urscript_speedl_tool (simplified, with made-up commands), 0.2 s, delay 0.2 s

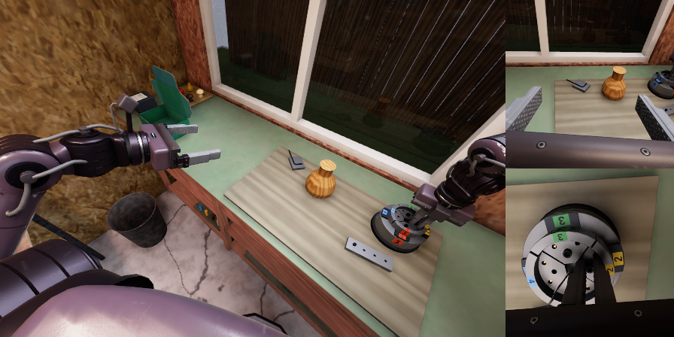R 488 532 275, 0 100 1, 77 0 -64, 8. L -118 296 360, 78 31 54, 58 -3 -81, 110. Base. Camera 633, 0 74 68, 100 0 0

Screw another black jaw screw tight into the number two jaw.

right: speedl(in_tool([0.001, 0.003, 0.000, 0.03, 0.02, 2.24]), a=5)
right: rq_move(255)
left: speedl(in_tool([0.000, 0.000, 0.000, 0.00, 0.00, 0.00]), a=5)
left: rq_move(0)
set_base([0.000, 0.000, 0.00])
